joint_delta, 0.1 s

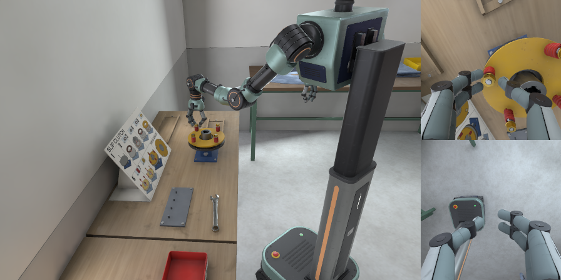R joints -8 28 121 29 -109 105, 362 -322 1040, 0 0 -100, 0 -100 0, 22, tips 0 -20 145, 12 19 146, -12 19 147. L joints 36 6 59 4 -92 18, 609 297 1000, 4 2 -100, -93 -37 -5, 22, tips 0 20 145, 12 -20 147, -12 -19 147. Torso joints 931. Base. Camera -561 1053 1699, 70 -51 -50, -60 -80 -4

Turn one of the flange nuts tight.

R500500500500500500499t500500500i500499499m500500500 L506492490477499783499t500501500i500500500m500500500 B500500500
